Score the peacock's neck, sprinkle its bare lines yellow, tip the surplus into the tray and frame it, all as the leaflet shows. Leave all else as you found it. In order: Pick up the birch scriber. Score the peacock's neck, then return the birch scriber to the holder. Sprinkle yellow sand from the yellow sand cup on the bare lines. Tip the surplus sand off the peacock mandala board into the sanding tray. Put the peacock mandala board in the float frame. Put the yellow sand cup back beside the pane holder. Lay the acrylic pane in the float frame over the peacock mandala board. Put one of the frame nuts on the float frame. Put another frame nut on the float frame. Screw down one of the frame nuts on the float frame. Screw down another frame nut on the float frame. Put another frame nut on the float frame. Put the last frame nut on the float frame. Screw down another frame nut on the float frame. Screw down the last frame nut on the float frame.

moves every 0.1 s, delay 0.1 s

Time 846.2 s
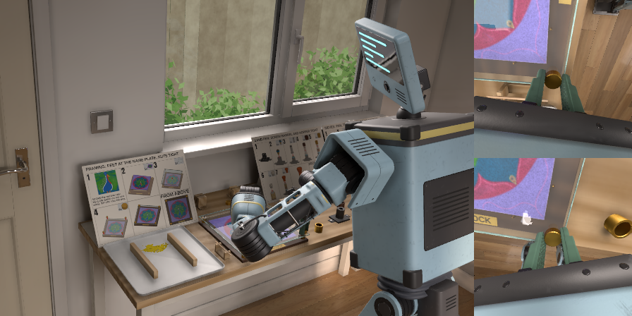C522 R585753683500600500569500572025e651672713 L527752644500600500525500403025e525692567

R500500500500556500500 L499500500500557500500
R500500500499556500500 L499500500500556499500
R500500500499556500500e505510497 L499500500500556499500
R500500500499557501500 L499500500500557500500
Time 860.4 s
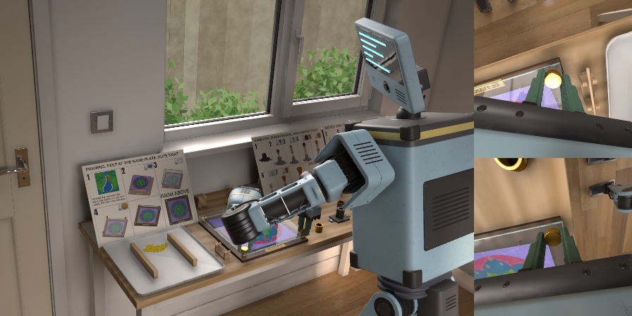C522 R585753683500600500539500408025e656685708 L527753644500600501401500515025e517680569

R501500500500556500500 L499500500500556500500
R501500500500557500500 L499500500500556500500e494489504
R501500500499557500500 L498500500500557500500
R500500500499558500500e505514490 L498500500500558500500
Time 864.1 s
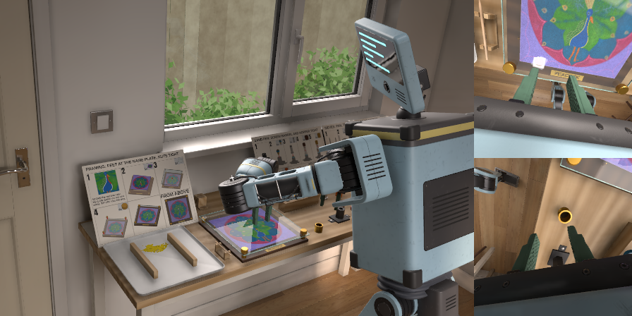C522 R614731701499600501407499537046e690686718 L543733668500600500580500560046e516673598

R540496525500482499500 L525499534500482500500
R539496524500482500500 L524500533500482501500
R539495523500481500500 L524500534500482501500
R539495523500481499500 L524499533500482500500
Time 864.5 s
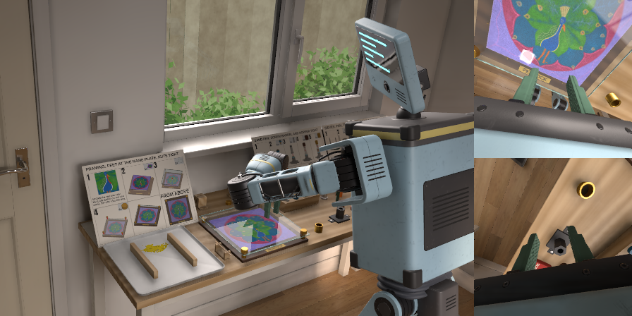C522 R628729710500600500401500514046e704681721 L553733681500600500563500577046e521676610

R539495524500482499500 L521499530500482500500
R539496524500482500500 L517499524501483500500
R540496524500482500500 L510500513501489500500
R539495523500481499500 L503500504
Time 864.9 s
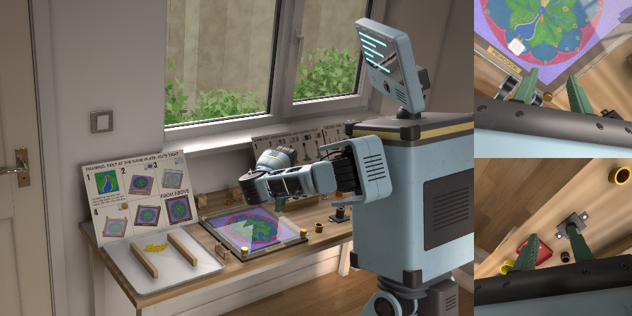C522 R647727722500600500402500483046e727670720 L562733695500600500539500592046e531678624

R539495523500481499500 L500500500
R539496523500482500500
R539496524500482500500
R539495524500482499500
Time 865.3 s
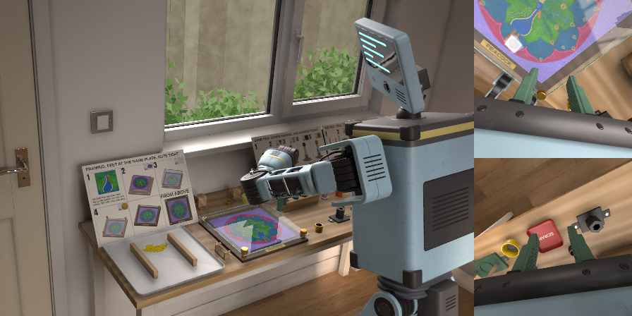C522 R664725732499600500410499457046e741661715 L563733695500600500537500593046e531678624

R539495524500481499500
R539495524500481500500
R539495524500482500500
R540495524500482500500
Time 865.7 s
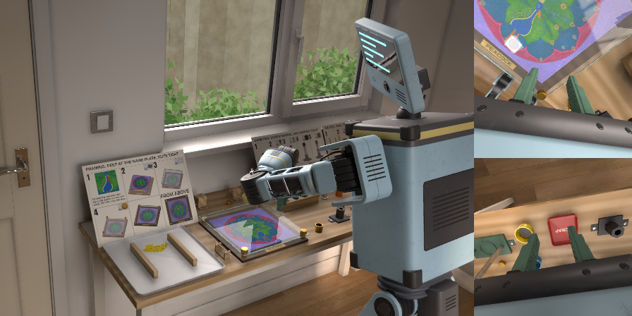C522 R681723742500600500425500434046e750653709 L562733695500600500538500593046e531678624

R539496523500481499500
R539496523501481499500
R539496523500482500500
R540495524500482500500
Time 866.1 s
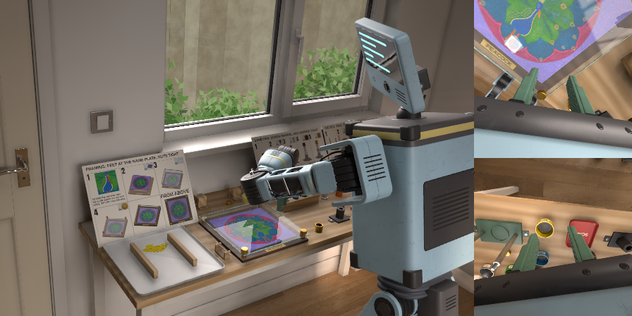C522 R698721753500600500446500416046e756647705 L563733695500600500538500593046e531678624

R540495524500481500500
R539495524500481500500
R539495524500481499500
R539495523501481499500
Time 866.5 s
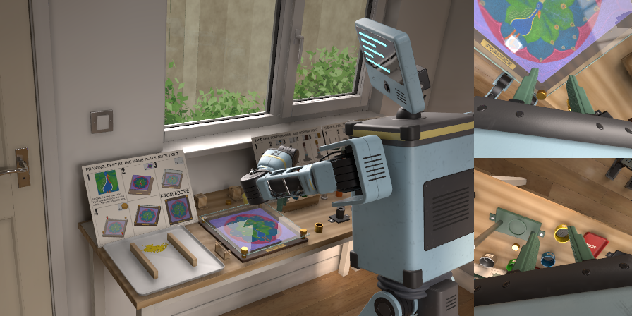C522 R714719763499600499471499404046e758644703 L563733695500600500538500593046e531678624

R539496524501481500500
R538496523500482500500
R534496521500482500500
R528496517500482500500
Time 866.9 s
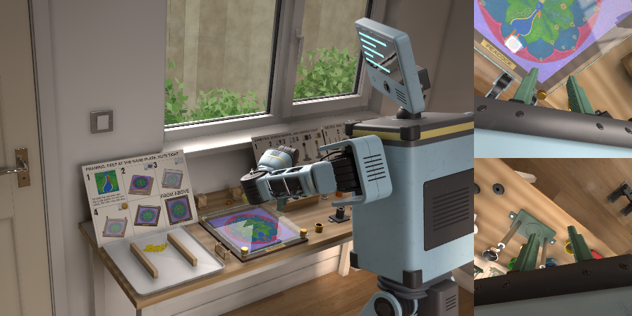C522 R731717773500600500498500400046e757645703 L563733695500600500538500593046e531678624

R517498510500489499500
R506500503501496499500
hold
hold
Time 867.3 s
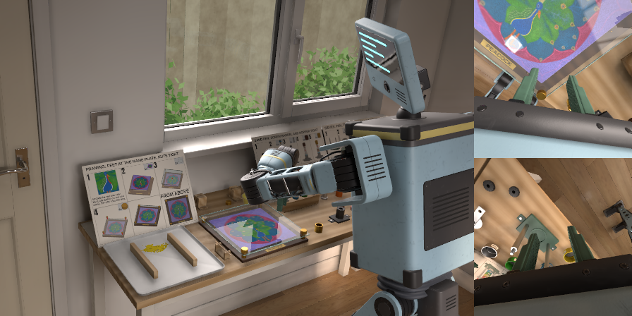C522 R737716777500600500512500401046e757645704 L563733695500600500538500593046e531678624

hold
B507502500
B520505500
B535508500
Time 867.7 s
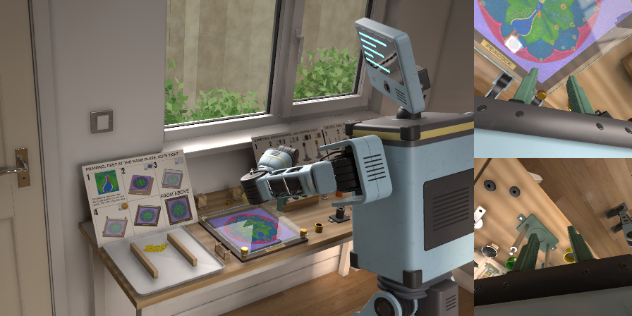C522 R736716777500600501511501401046e754645706 L562732696500600501538499593046e528678626

B546510500
B555512500
B558513500
B558514499
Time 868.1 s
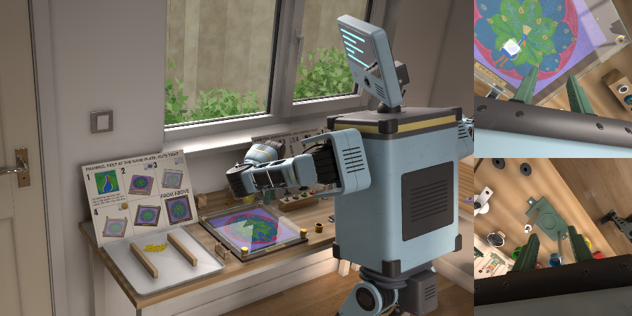C522 R720716793500600500511500401046e738645722 L546733711500600500538500593046e512678642

B554513499
B546511500
B535508500
B521505500
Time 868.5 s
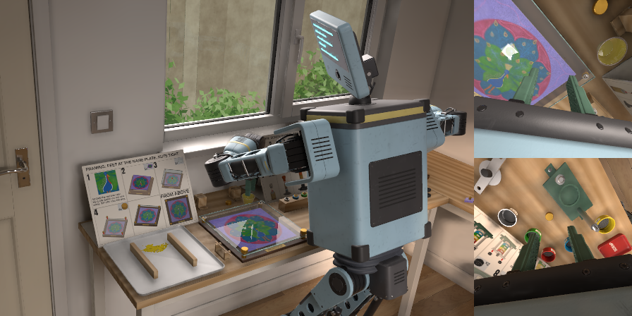C522 R703716808500600500511500401046e722645736 L529733726501600500538500593046e497678656

hold
hold
hold
hold
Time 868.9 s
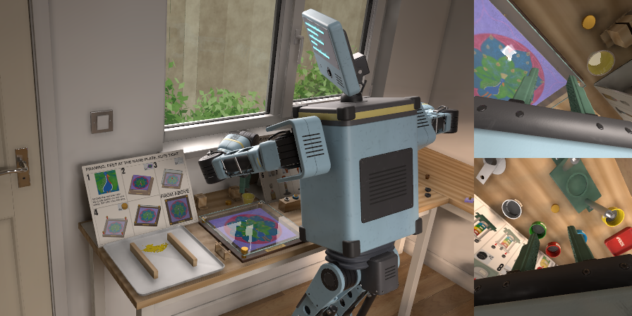C522 R702716810500600500511500401046e721645737 L527733728500600500538500593046e495678657

hold
hold
hold
hold
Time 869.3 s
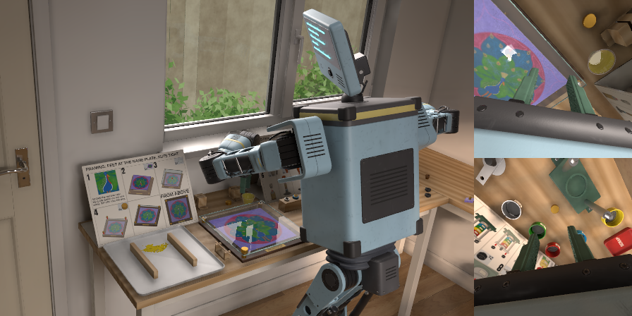C522 R701716810500600500511500401046e721645737 L527733728500600500538500593046e495678657

hold
hold
R497512500500492500500 L492501513500492500500
R495523500500483500500 L483501526500485500500
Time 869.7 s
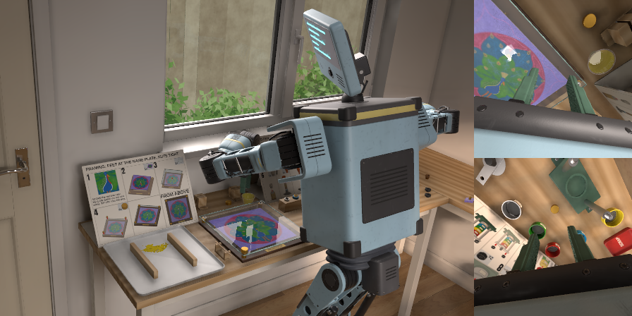C522 R701716810500600501512501401046e721646737 L527733729500600500537500593046e496678658

R496519501499471500500 L478501535500482500500
R499506501500462500500 L476502538500482500500
R500500500500457500500 L477508537500481500500
R501499499500456500500 L480513531500481501500
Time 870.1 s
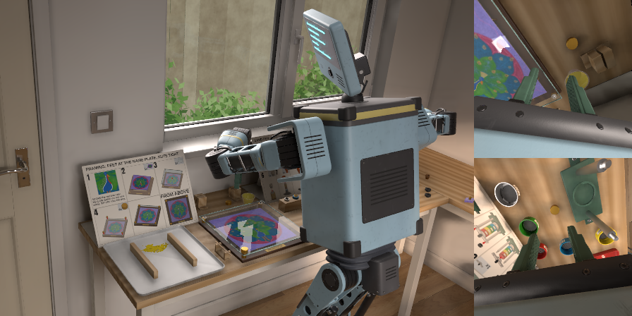C522 R700722810500600500556500417046e720648738 L517734744501600500511500599046e504675669

R500500500500456500500 L488510519501477501500
R500500500500456500500 L496505507501475501500
R500500500500456500500 L499512500500484501500
R500502500500459500500 L500520500500494500500
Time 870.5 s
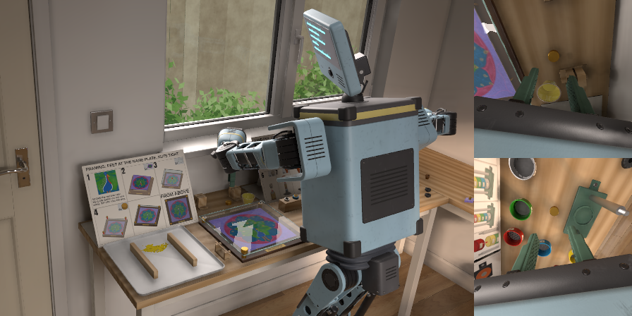C522 R700722810500600500595500468046e720648738 L512738750500600500478500598046e510675674

R500516500500474500500 L500516500
R500530500
R500537500
R500537500
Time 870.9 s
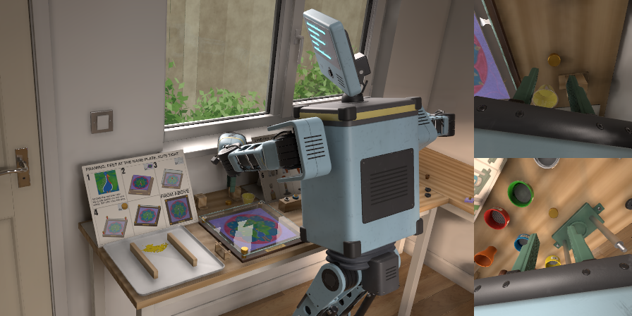C522 R700731810500600500600500499046e718653740 L512743750500600500476500597046e511676674

R500532500 L500501500
R500525500
R500514500
R500505500
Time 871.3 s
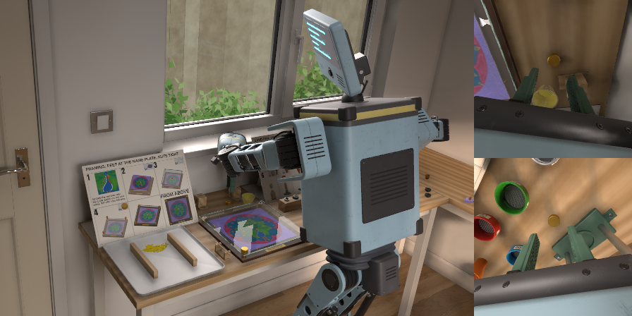C522 R700743810500600500600500499046e715658741 L512743750500600500476500597046e511676674

R500500500
hold
R500502500 L500502500
R500515498e496504502 L499516500
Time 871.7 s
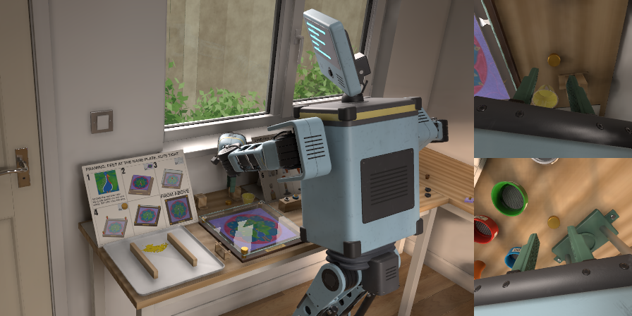C522 R700744810500600500600500499046e715658741 L512743750500600500476500597046e511676674

R500529497e492511504 L497530500
R500533498 L497534500
R500530498 L498529501
R500522499 L498522501
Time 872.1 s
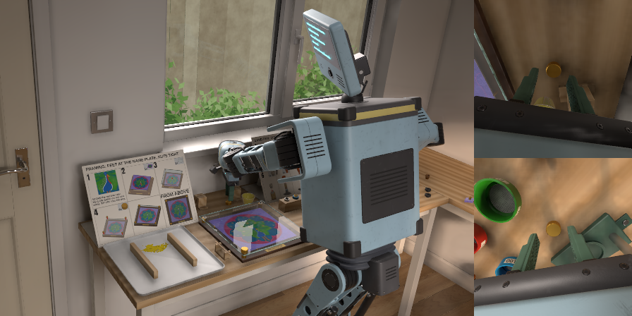C522 R700757809500600500600500499046e711664743 L511756750501600500476500597046e518679677

R500517499 L499518499
R500510500 L500510499
R500504500
hold
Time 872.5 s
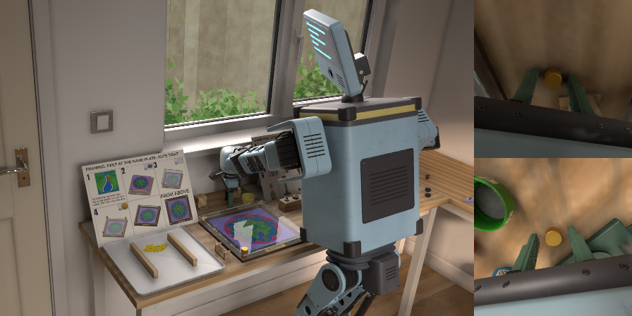C522 R700762809500600500600500499046e709667743 L511761750500600500476500597046e523679679

hold
R500500500500500500460 L500500500500500501460
R500500500500500500460 L500500500500500500460
R500500500500500500462 L500500500500500500461
hold
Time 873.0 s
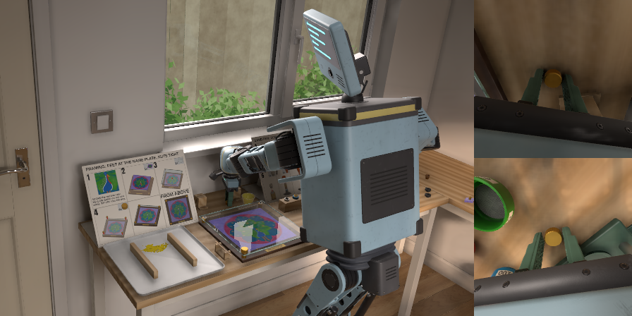C522 R700762809500600500600500499025e709667743 L511761750500600500476500597026e522679678

hold
hold
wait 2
R500482500 L500483501
R500464500 L500465501
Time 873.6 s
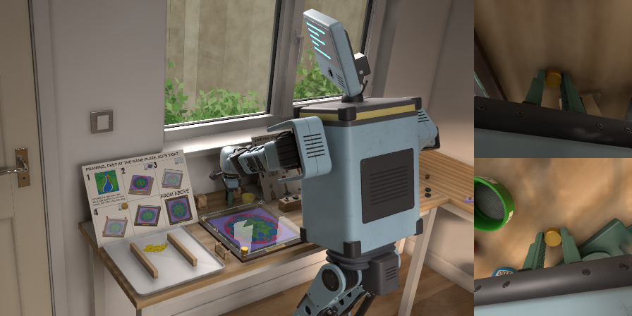C522 R700759809500600500600500499025e710666743 L511759750500600500476500597025e520680677

R501452501 L499453500e469489488
R500452499 L499453497500499500500e473487490
R500451500 L494457489500492500500e471490485
R500450500500499500500 L489463480500485500500
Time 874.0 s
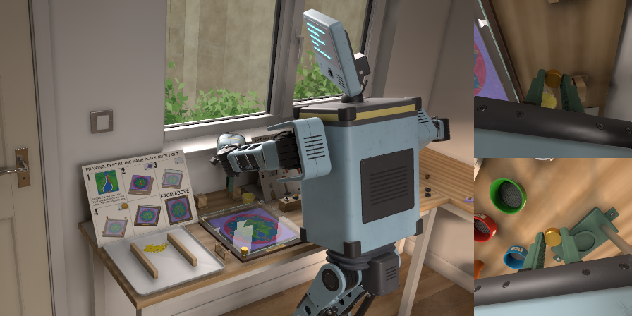C522 R700739809500600500600500499025e717654740 L510739749499600501472499596025e507675671

R499450499500495500500 L481479466499482499500
R496452497500490500500 L475493457499482499500
R483462492500488501500 L472500453500481499500
R468474485500488500500 L472500453500481500500
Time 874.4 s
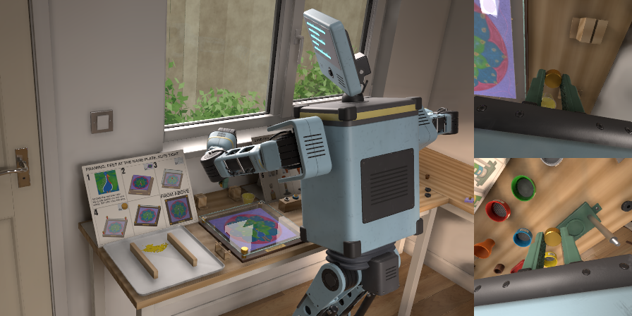C522 R697719807500600501599500511025e722645736 L501733732499600501447499585025e493678654

R457488479499489500500 L473501453499482500500
R453497477499489500500 L473501454499482500500
R452500477500488500500 L473500454500482500500
R452500477500488500500 L473501454500482500500
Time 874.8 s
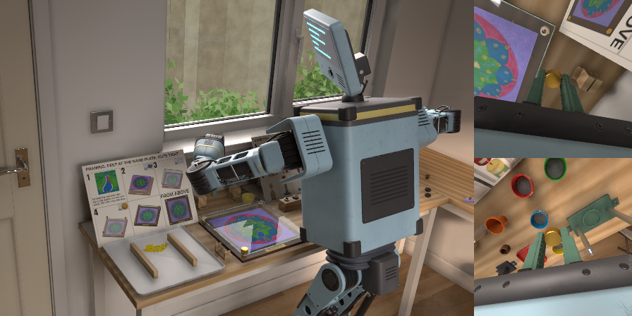C522 R680716799500600500597500526025e722644736 L491734714499600501428499570025e486680639

R451500476500488501500 L474505456500481499500
R451501476500488501500 L478510462500479499500e491497462
R451500477500488500500 L487508477499469500500e496499478
R452500477499489500500e483515515 L496503493499459500500
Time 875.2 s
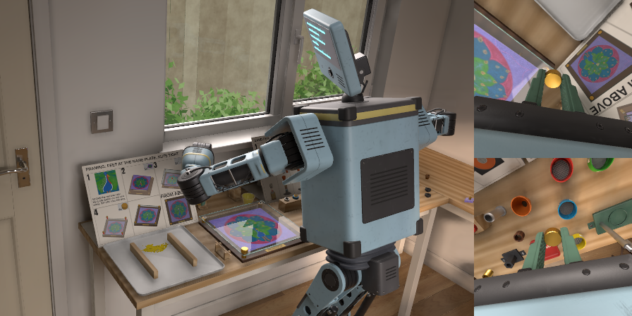C522 R657716787500600501589500545025e717650740 L480737696500600501407500537025e481679619

R452500477499488500500 L500500500500453500500
R452500477500488500500 L500500501500452501500
R452499477500489500500 L500499500500452501500
R451499476500488500500 L500500500500451500500
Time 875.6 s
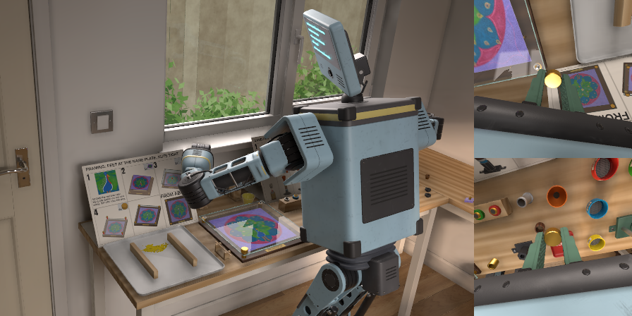C522 R636716777500600500580500559025e707658748 L480736696499600500405499468025e483683619

R451500476500488500500 L500500500500452500500
R451500476500488500500 L500500500500452500500
R451500476500488500500 L500500500500451500500
R452500477500489501500 L500500500500452500500
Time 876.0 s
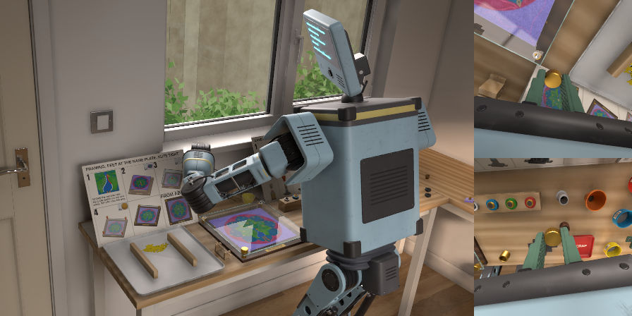C522 R615716766500600501568499573025e691667754 L480736696500600500450500413025e485687619

R452500476500489501500 L500501500500452500500
R451500477500488500500 L500500500500452501500e507508501
R451500477500488500500 L500500500500452501500
R451500476500488500500 L500502500500454500500
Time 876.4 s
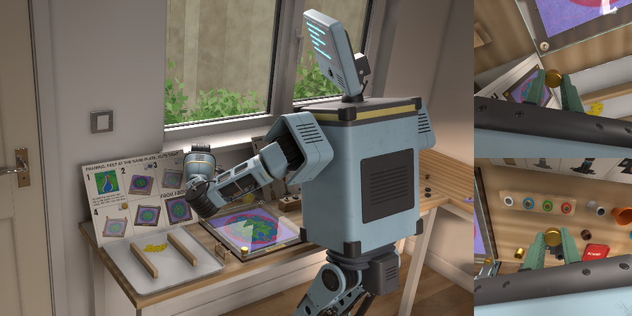C522 R594716756500600501554500584025e670673758 L480736696499600500520500402025e489691620

R452500476500488500500e451499505 L501515499500471500500
R452499476500488500500e450491505 L500523499
R451499476500488501500e450493500 L500518499
R452500476500489501500 L499506500
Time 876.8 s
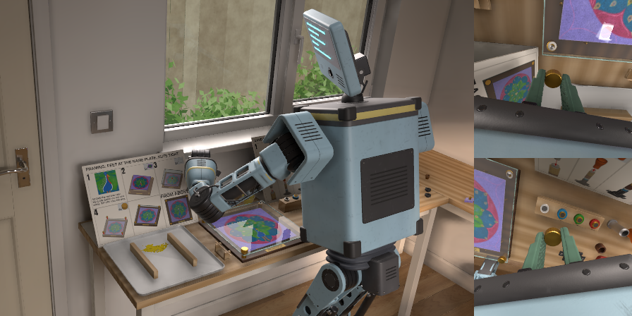C522 R573716746500600500538500592025e648672759 L480744696499600500544500410025e492695620

R453502477500489500500
R456508478500489500500
R469521485500493501500
R484536492
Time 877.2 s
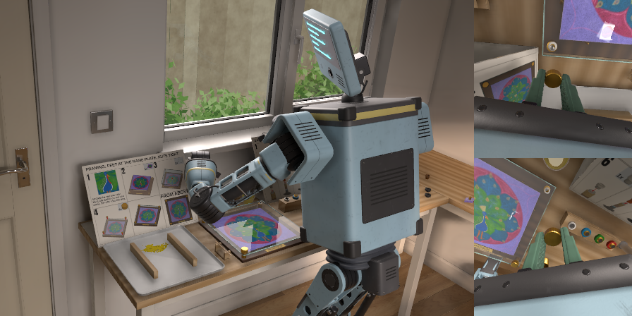C522 R556720737500600500525500597025e630673753 L480744696499600500544501410025e492695620

R495544498
R499544500
R501540500
R500533500
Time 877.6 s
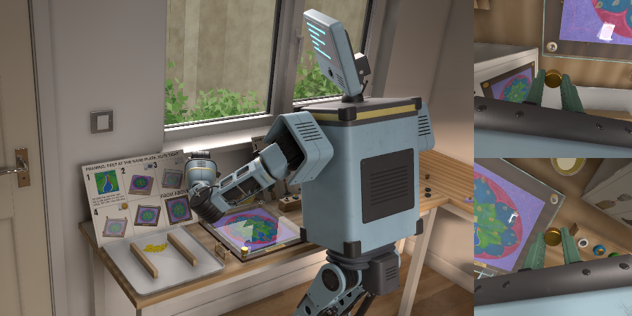C522 R554739736500600500525500597025e630680749 L480744696499600500544501410025e492695620

R500518500
hold
hold
hold
R490506506 L509505507
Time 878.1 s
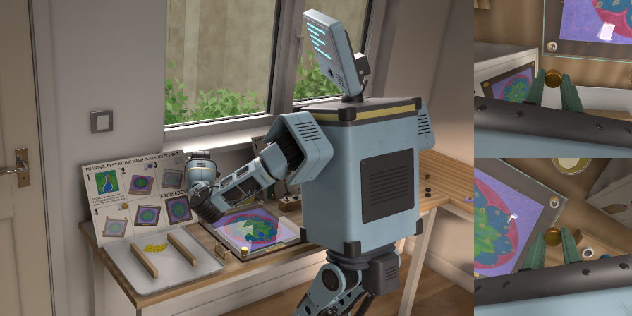C522 R554743736499600500525500597025e630682748 L480744696499600500544501410025e492695620

R480511512 L517510515
R479515513 L517515516
R484516511 L512515511
R491515506 L508514505
